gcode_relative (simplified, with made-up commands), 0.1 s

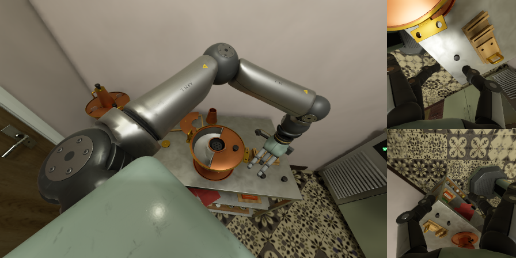R 506 -393 214, 0 1 -100, -100 6 0, 66, tips 0 -42 145, 23 103 129, 0 41 147, -23 102 130. L 555 5 188, -1 0 -100, 99 -13 -1, 44, tips 0 31 145, 23 -102 129, 0 -30 147, -23 -100 132. Base. Head 43 49. Camera 113 50 730, 48 45 -75, 68 -73 0

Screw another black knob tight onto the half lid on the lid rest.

T1 G91 G1 X0.0 Y0.0 Z0.0 A0.0 B0.0 C0.0 S66.9
T2 G91 G1 X5.2 Y-9.5 Z-19.4 A0.0 B0.2 C4.4 S44.4
